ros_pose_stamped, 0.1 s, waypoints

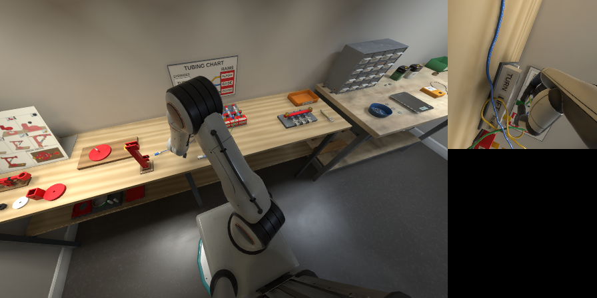R 715 12 936, 42 -86 -30, 90 44 1, 0, tips 25 51 155, 26 79 157, 9 64 89, -14 61 79, -31 59 72. Base. Camera 10 130 1589, 55 -22 -81, -37 -93 0
pose: {position: {x: 0.7147, y: 0.0120, z: 0.9362}, orientation: {x: 0.428, y: 0.682, z: -0.311, w: 0.505}}
gripper: {position: 0.0000}
thumb: {thumb_x: 0.0250, thumb_y: 0.0510, thumb_z: 0.1545}
index: {index_x: 0.0259, index_y: 0.0793, index_z: 0.1569}
middle: {middle_x: 0.0088, middle_y: 0.0641, middle_z: 0.0889}
ring: {ring_x: -0.0142, ring_y: 0.0611, ring_z: 0.0794}
little: {little_x: -0.0311, little_y: 0.0594, little_z: 0.0722}
base: {forward: 0.0000, left: 0.0000, turn_left: 0.000}

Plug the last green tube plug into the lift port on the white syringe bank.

pose: {position: {x: 0.7145, y: 0.0111, z: 0.9228}, orientation: {x: 0.429, y: 0.685, z: -0.312, w: 0.499}}
thumb: {thumb_x: 0.0259, thumb_y: 0.0576, thumb_z: 0.1519}
index: {index_x: 0.0270, index_y: 0.0733, index_z: 0.1538}
ring: {ring_x: -0.0144, ring_y: 0.0615, ring_z: 0.0791}
little: {little_x: -0.0304, little_y: 0.0594, little_z: 0.0722}
base: {forward: 0.0000, left: 0.0003, turn_left: 0.000}
